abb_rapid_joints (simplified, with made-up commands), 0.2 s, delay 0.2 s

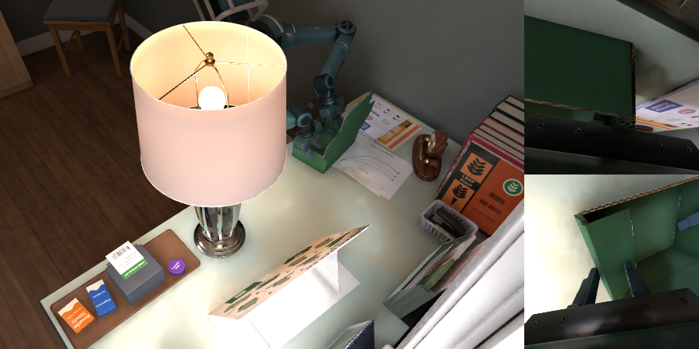R joints 87 24 -85 96 -95 72 -111, 485 12 69, 16 35 -92, -8 94 34, 42. L joints 91 57 -103 128 -131 75 -97, 462 218 27, 56 6 -83, -9 100 1, 9. Torso joints 227. Base. Camera 1051 -916 1136, -43 50 -75, 72 70 5
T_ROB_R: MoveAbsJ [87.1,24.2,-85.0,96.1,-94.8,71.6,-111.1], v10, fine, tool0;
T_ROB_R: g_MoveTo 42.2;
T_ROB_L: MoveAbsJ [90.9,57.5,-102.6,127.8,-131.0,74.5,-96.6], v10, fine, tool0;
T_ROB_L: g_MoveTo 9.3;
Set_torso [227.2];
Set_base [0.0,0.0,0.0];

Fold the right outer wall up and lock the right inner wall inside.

T_ROB_R: MoveAbsJ [90.9,21.1,-93.7,103.6,-111.2,75.1,-97.4], v200, fine, tool0;
T_ROB_R: g_MoveTo 31.9;
T_ROB_L: MoveAbsJ [90.0,57.1,-103.4,127.9,-133.2,74.1,-95.9], v50, fine, tool0;
T_ROB_L: g_MoveTo 4.4;
Set_torso [222.4];
Set_base [0.0,-0.1,0.0];
